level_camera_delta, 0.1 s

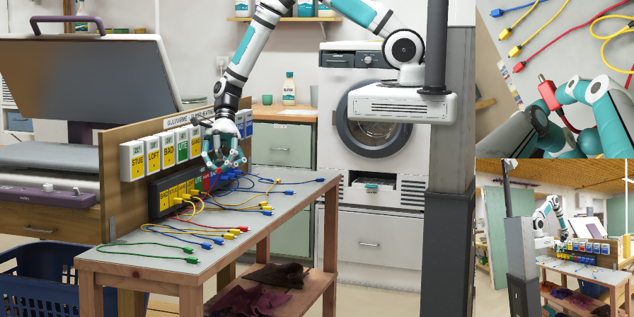R -52 416 2129, -9 82 -56, 37 55 75, 39, tips 0 28 100, 12 -2 143, 16 22 108, -16 22 108, -12 -2 143. Base. Camera 562, 0 18 98, 100 0 0

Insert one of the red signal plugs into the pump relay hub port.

R508495527498519497499i484502489m500500500r500500499l516501489 B500500500
